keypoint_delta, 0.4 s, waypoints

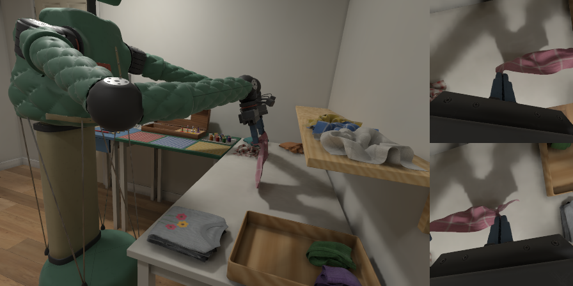R 176 201 864, 29 95 -9, -32 0 -95, 2. L 232 198 1034, 32 93 -18, -66 8 -74, 2. Base. Camera 1213, 2 25 97, 100 -8 0

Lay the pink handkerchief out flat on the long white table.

R416620529464509506467509515 L407619527485507518479508511 B500500500
